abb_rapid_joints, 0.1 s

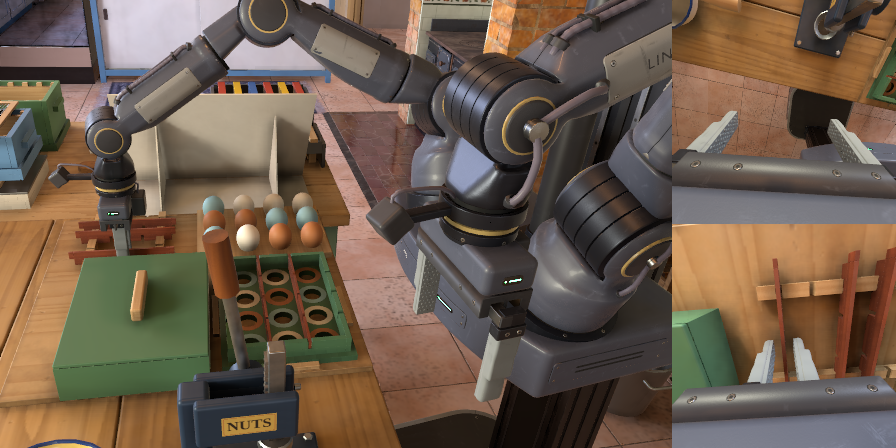R joints 9 63 -4 60 -20 56 8, 616 -297 38, 0 0 -100, -14 -99 0, 22. L joints 4 -3 -2 117 -22 65 3, 328 302 268, 0 0 -100, 0 -100 0, 110. Torso joints 526. Base. Camera 593 659 631, -32 -81 -50, -94 33 6
T_ROB_R: MoveAbsJ [9.0,62.5,-3.7,59.7,-20.2,55.6,8.4], vmax, fine, tool0;
T_ROB_R: g_MoveTo 22.2;
T_ROB_L: MoveAbsJ [4.4,-2.8,-2.2,117.3,-22.2,64.9,2.7], vmax, fine, tool0;
T_ROB_L: g_MoveTo 110.0;
Set_torso [526.2];
Set_base [0.0,0.0,0.0];

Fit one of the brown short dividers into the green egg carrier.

T_ROB_R: MoveAbsJ [9.1,62.9,-3.8,59.7,-20.2,55.2,8.4], vmax, fine, tool0;
Set_base [0.0,0.1,0.0];
